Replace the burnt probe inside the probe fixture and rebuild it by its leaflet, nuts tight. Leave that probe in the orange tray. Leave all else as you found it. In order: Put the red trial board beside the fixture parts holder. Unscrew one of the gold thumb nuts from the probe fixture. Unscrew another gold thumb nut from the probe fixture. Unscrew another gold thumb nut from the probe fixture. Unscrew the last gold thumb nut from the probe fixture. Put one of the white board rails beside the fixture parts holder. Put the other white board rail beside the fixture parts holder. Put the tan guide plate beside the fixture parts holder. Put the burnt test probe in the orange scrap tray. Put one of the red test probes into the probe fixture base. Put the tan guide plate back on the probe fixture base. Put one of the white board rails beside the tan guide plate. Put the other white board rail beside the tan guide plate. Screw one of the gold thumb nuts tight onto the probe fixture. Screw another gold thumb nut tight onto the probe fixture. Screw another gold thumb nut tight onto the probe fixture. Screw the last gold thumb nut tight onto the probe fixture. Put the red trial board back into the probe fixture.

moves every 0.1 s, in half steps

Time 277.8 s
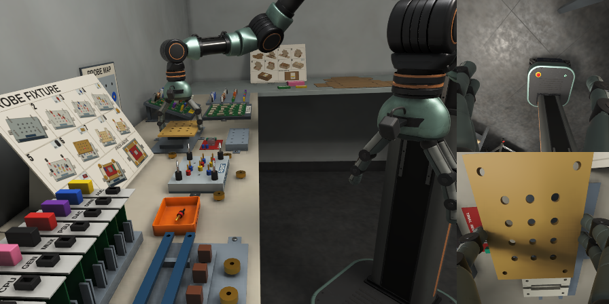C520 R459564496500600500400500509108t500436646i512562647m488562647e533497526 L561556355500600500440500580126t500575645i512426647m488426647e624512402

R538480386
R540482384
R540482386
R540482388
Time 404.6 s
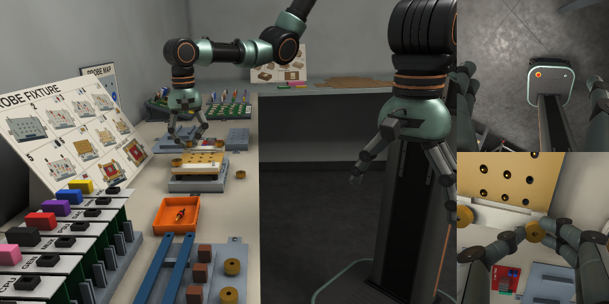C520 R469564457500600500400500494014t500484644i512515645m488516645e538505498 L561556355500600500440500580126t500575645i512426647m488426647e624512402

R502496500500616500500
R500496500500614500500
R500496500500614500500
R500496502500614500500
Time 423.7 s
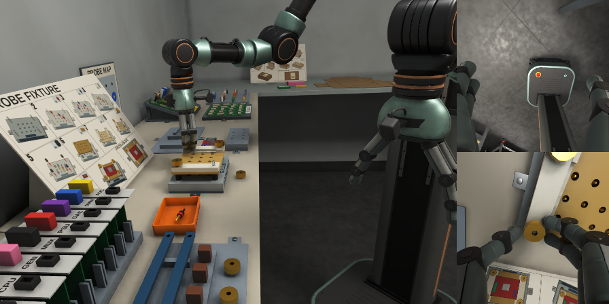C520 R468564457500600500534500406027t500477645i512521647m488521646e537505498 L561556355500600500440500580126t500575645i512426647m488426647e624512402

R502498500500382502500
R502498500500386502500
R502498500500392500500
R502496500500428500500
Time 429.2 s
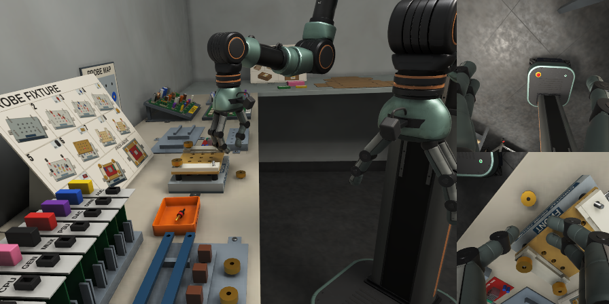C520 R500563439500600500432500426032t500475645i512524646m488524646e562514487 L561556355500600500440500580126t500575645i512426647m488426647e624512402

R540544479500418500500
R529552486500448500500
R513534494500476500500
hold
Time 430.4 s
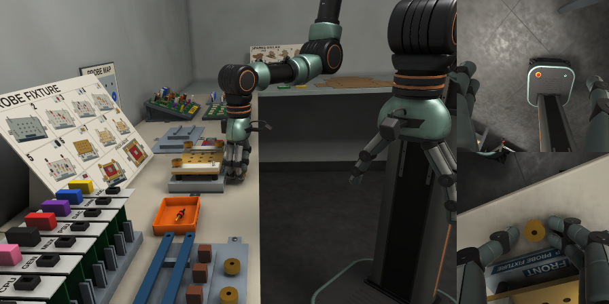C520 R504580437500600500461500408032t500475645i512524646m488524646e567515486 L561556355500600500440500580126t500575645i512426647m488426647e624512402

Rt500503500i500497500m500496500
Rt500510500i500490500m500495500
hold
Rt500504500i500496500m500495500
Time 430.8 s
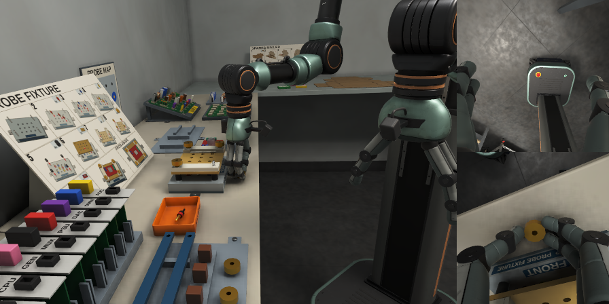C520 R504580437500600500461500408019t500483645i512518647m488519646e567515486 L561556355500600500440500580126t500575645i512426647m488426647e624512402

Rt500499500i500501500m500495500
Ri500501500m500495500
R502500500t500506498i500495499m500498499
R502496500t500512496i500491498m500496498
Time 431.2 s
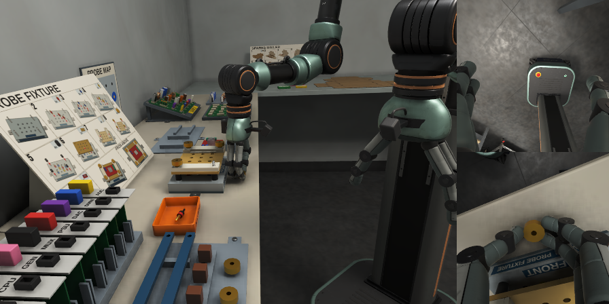C520 R504580437500600500461500408019t500481645i512518647m488516647e567515486 L561556355500600500440500580126t500575645i512426647m488426647e624512402

R502482500t500509497i500494498m500499498
R500466500500496498500t500508497i500494498m500496498
R496450497500476498500t500509497i500492497m500494498
R489440491500450500500i500491497m500493498
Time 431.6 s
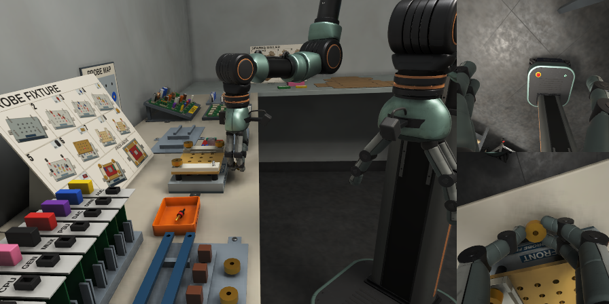C520 R503572436500600500472500404016t500484645i512517647m488517646e566514485 L561556355500600500440500580126t500575645i512426647m488426647e624512402

R484446484500424500500
R479456480500406500500t500510497i500490497
R479468478500398500500t500511495i500489496m500492497
R477476479500396500500t500513495i500488496m500491497
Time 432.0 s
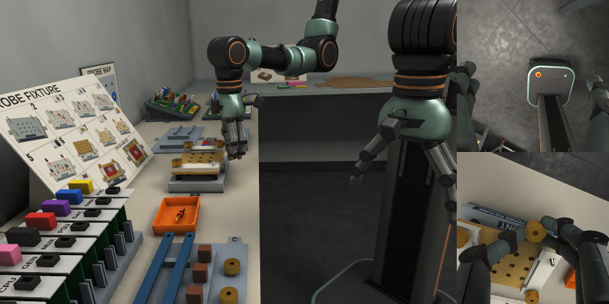C520 R499564432500600500530500405015t500484645i512517647m488517646e562512481 L561556355500600500440500580126t500575645i512426647m488426647e624512402

R477480479500394500500t500513494
R477480479500394500500
R479482478500396500500
R477484479498394502500
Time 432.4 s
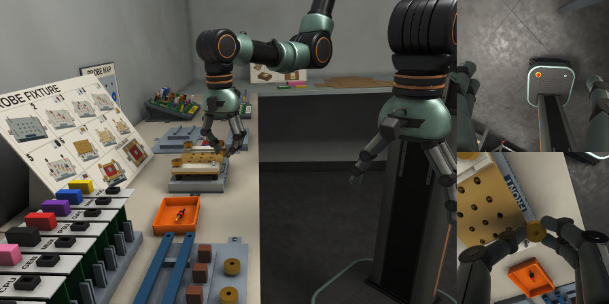C520 R493560427500600500593500462015t500485645i512517647m488517646e556509476 L561556355500600500440500580126t500575645i512426647m488426647e624512402

R477486479498396502500
R477488479500398500500
R481496480500406500500
R484502484500418500500
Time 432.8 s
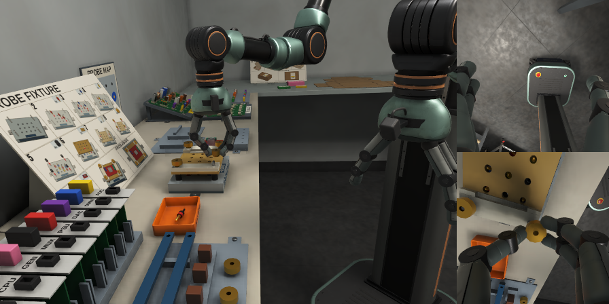C520 R488559422500600500595500532015t500485645i512517647m488517646e551506472 L561556355500600500440500580126t500575645i512426647m488426647e624512402

R491504491500452500500
R498500498500482502500
Rt500510496i500489496m500492498
Rt500508497i500491496m500494498
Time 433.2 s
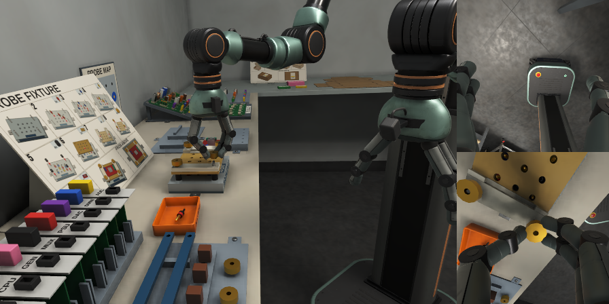C520 R487560421500600500589500546015t500485645i512517647m488517646e550505471 L561556355500600500440500580126t500575645i512426647m488426647e624512402

hold
R500502502
R498504502498500498500i500491497
R500506502
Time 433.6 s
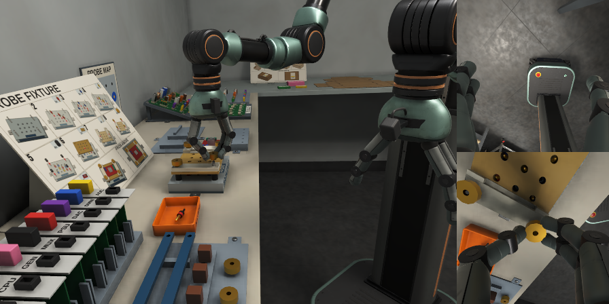C520 R487561422500600500589500545015t500484645i512517646m488517646e549505472 L561556355500600500440500580126t500575645i512426647m488426647e624512402

R502506500
R502506500
R502502502
R502500502
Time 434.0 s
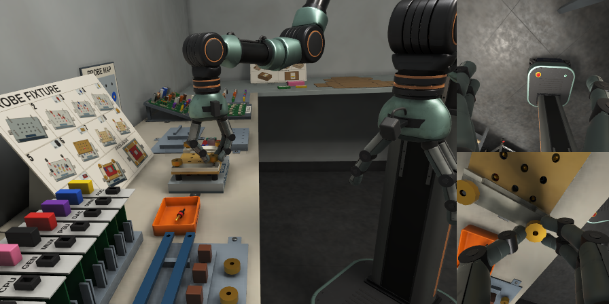C520 R487562422500600499589500545015t500484645i512517646m488517646e549505472 L561556355500600500440500580126t500575645i512426647m488426647e624512402

hold
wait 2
R502500502
R502504502
R504506503
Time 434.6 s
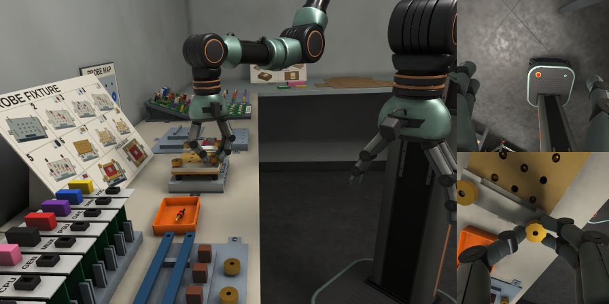C520 R487563422500600499589500545015t500485645i512517646m488517646e549505472 L561556355500600500440500580126t500575645i512426647m488426647e624512402

R504504503500508502500
R502502504502546500500
R502498504502588500500t500511496i500491497m500494498
R502498504500610500500t500512495i500490497m500493498
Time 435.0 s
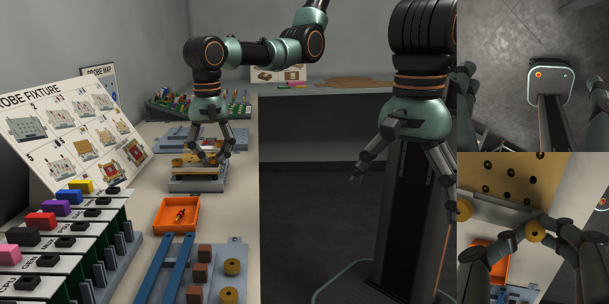C520 R487564422500600500599500515015t500484645i512516646m488516646e549505472 L561556355500600500440500580126t500575645i512426647m488426647e624512402

R504498503500616500500t500514494i500489496m500492497
R504498503500616500500
R504498503500614500500
R504498501500616500500
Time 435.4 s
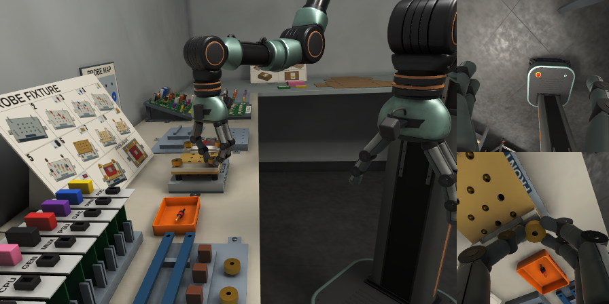C520 R487564422500600500577500436015t500484645i512516646m488516646e550505472 L561556355500600500440500580126t500575645i512426647m488426647e624512402

R504498501500616500500
R504498501500614500500
R504498501498614500500t500509497i500492498m500495499
R504498499498614500500
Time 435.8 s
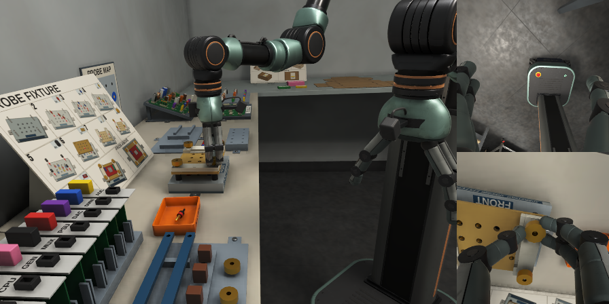C520 R487564422500600500513500401015t500484645i512516646m488516646e550505472 L561556355500600500440500580126t500575645i512426647m488426647e624512402

R504498499500614500500
R504498499500612500500i500492497
R504498499500614500500
R502498500500616500500
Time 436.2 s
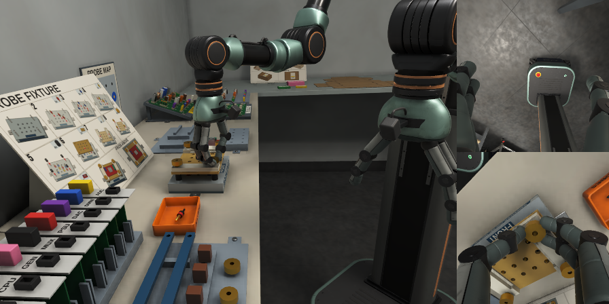C520 R488564422500600500428500431015t500484645i512516646m488516646e550506472 L561556355500600500440500580126t500575645i512426647m488426647e624512402

R502498500500616500500
R502498500500616500500
R502498500500616500500
R500498500500612500500
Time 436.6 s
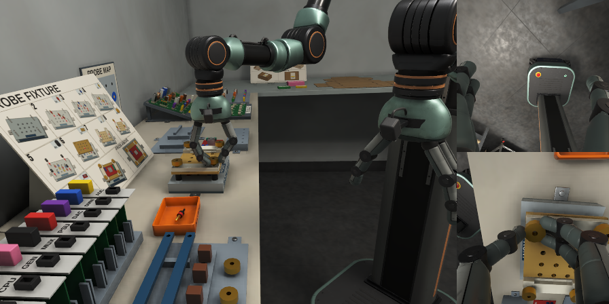C520 R488564422500600500400500497015t500484645i512516646m488516646e550506472 L561556355500600500440500580126t500575645i512426647m488426647e624512402

R500498500500614500500
R500498500500614500500
R500498500500614500500
R500498500500614500500
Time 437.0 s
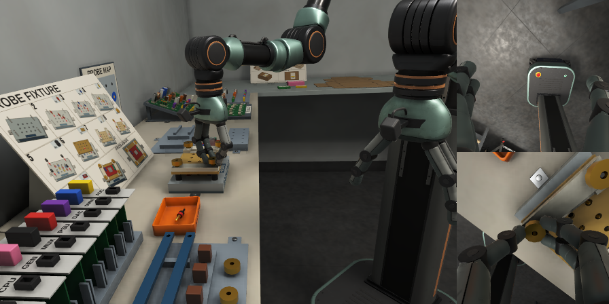C520 R488564421500600500439500579015t500484645i512516646m488516646e550505472 L561556355500600500440500580126t500575645i512426647m488426647e624512402

R500498502500616500500
R500498502500616500500
R500498502500612500500
R500498502500614500500
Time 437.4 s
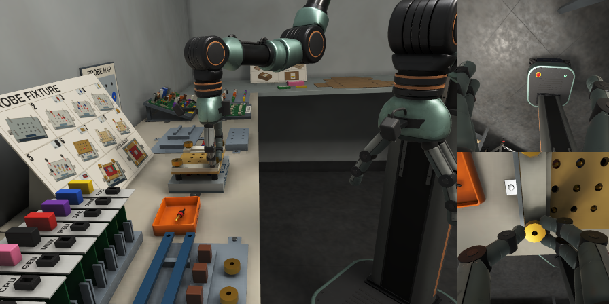C520 R487564421500600500519500598015t500484645i512516646m488516646e550505472 L561556355500600500440500580126t500575645i512426647m488426647e624512402

R501498504500606500500
R501498504500568500500
hold
R502498502500504500500t500511496i500491497
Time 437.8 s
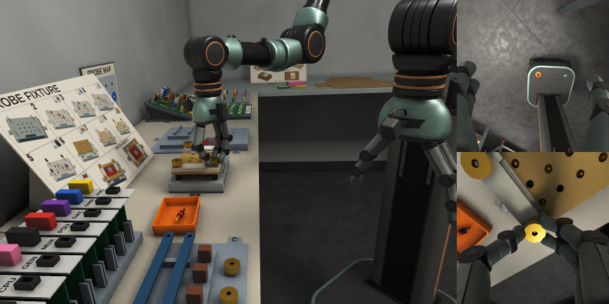C520 R487564421500600500564500577015t500484645i512516646m488516646e549505472 L561556355500600500440500580126t500575645i512426647m488426647e624512402

Rt500513494i500490496m500493497
Rt500514494i500489496m500492497
Rt500509496i500493497m500495498
Rt500503499i500498499m500499499
Rt500499500i500501500m500501500
R502498502500498500500t500498500i500502500m500502500
Rt500497500i500503500m500504500
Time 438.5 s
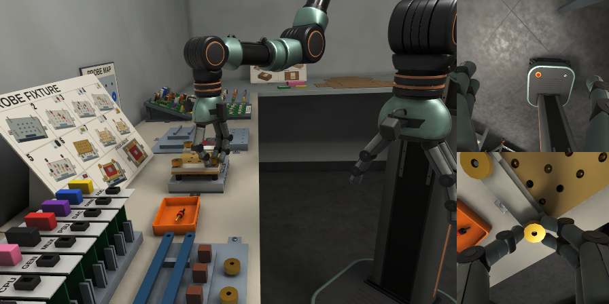C520 R487564422500600500564500577018t500482645i512517646m488517646e549505472 L561556355500600500440500580126t500575645i512426647m488426647e624512402

R502498502500490500500t500497500i500504500m500504500
R502496502500474500500t500497500
R502496502500440500500i500502500m500501500
R502498500500406500500t500498500
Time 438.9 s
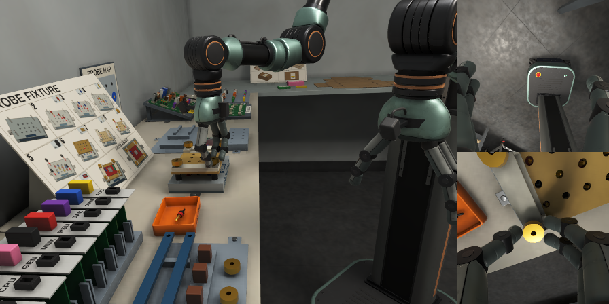C520 R487564422500600500536500593025t500478645i512521646m488521646e549505472 L561556355500600500440500580126t500575645i512426647m488426647e624512402

R504498499500388500500m500501500
R504498499500386500500
R504498501500384500500
R504498501498384500500
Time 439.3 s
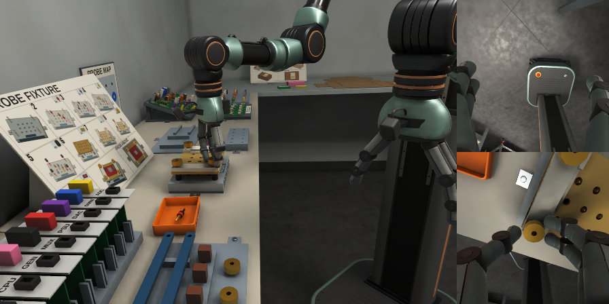C520 R488564422500600500455500589027t500478645i512521646m488522646e550505471 L561556355500600500440500580126t500575645i512426647m488426647e624512402

R504498501498384500500
R502498504500384500500
R502498504500384502500
R502498502500382500500
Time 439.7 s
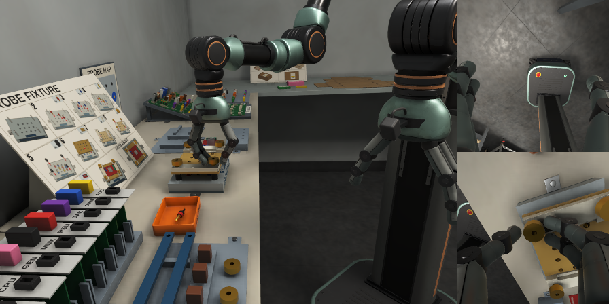C520 R488564422500600500403500526027t500478645i512521646m488522646e550505472 L561556355500600500440500580126t500575645i512426647m488426647e624512402

R502498502500386500500
R500496502500384500500
R501498504500386500500
R501498504500382500500
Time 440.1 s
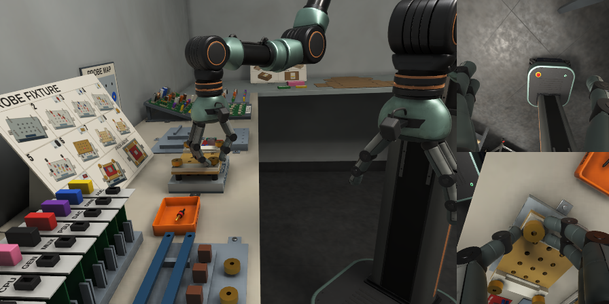C520 R488564422500600500417500444027t500478645i512521646m488522646e550505472 L561556355500600500440500580126t500575645i512426647m488426647e624512402

R502498504500384500500
R500498502500388500500
R500498502500384500500
R500496500500384500500
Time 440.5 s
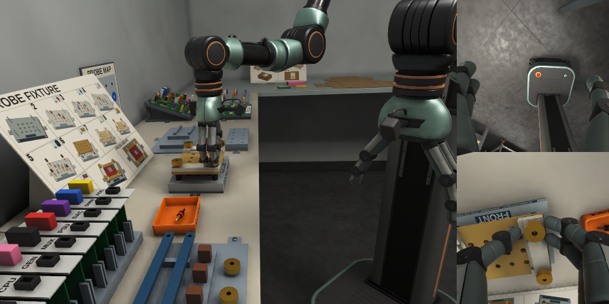C520 R487564422500600500487500401027t500478645i512521646m488522646e550506472 L561556355500600500440500580126t500575645i512426647m488426647e624512402

R500496500500386500500
R500498500500386500500
R500498502500384500500
R500498500500382500500
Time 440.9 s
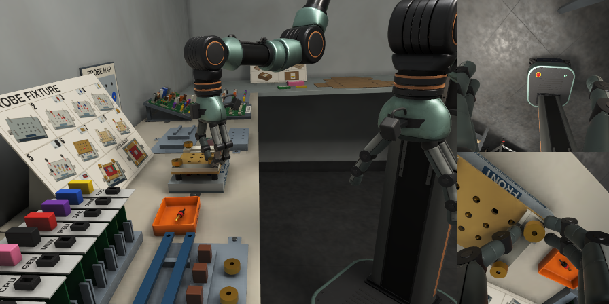C520 R487564422500600500566500425027t500478645i512521646m488522646e550505472 L561556355500600500440500580126t500575645i512426647m488426647e624512402

R500498500500384500500
R502498500500384500500
R502498500500384500500
R502498500500384500500
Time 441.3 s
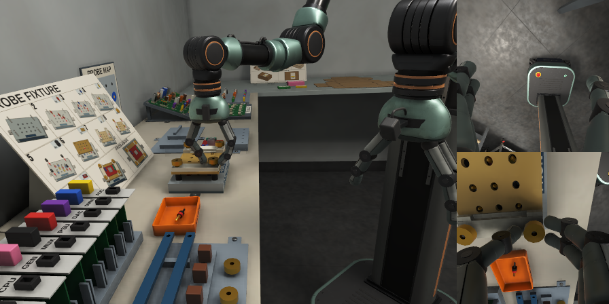C520 R487564422500600500600500499027t500478645i512521646m488522646e549505472 L561556355500600500440500580126t500575645i512426647m488426647e624512402

R502498500498386500500
R502496500498418500500
R502498502500464502500
hold
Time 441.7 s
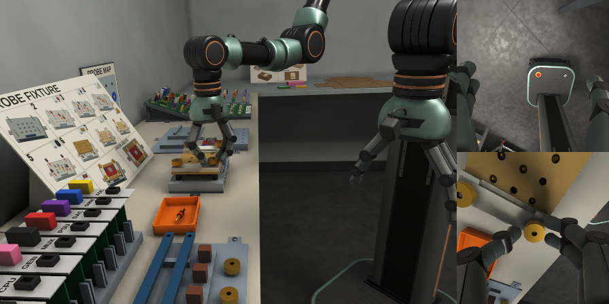C520 R487564422500600500589500545027t500478645i512521646m488522646e549505472 L561556355500600500440500580126t500575645i512426647m488426647e624512402

R504498499500500500500
Rt500501500i500499500
Rt500505500i500496500m500496500
hold
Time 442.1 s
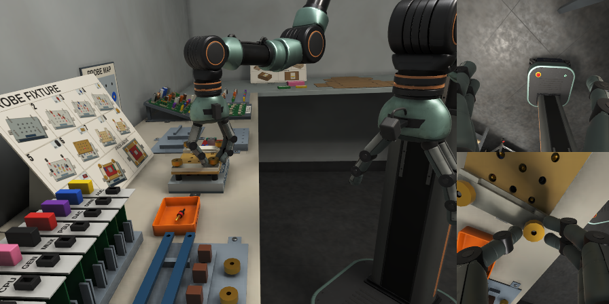C520 R487564422500600500589500545023t500480645i512519646m488520646e550505472 L561556355500600500440500580126t500575645i512426647m488426647e624512402

R500498502500502500500t500505500i500496500
Rt500499500i500497501m500496501
R502498502500508500500t500506498i500496499m500497499
R502498502500518500500t500516493i500489496m500489496
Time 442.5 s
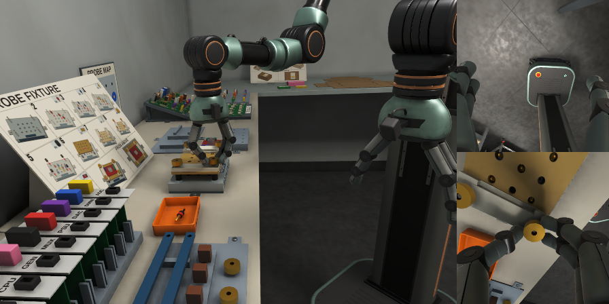C520 R487563422500600500591500541019t500481645i512517647m488517646e549505472 L561556355500600500440500580126t500575645i512426647m488426647e624512402

R502498502500548500500t500526488i500482492m500483493
R502498504500586500500m500484493
R502496504500610500500i500483493m500483493
R504496503500616500500
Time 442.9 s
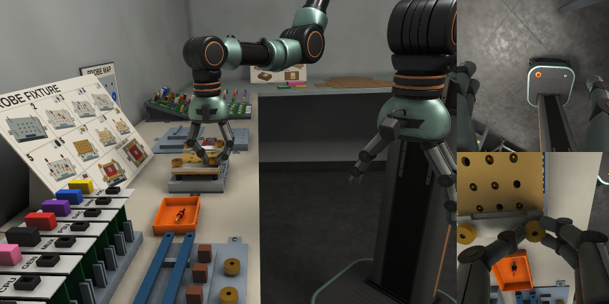C520 R487564422500600500598500479014t500484645i512515646m488516646e549505472 L561556355500600500440500580126t500575645i512426647m488426647e624512402

R504496503500614500500t500521490i500484494m500484494
R504496501500616500500t500520490i500485494m500485494
R504496501500616500500t500519491i500486494
R504496501500616500500m500486494
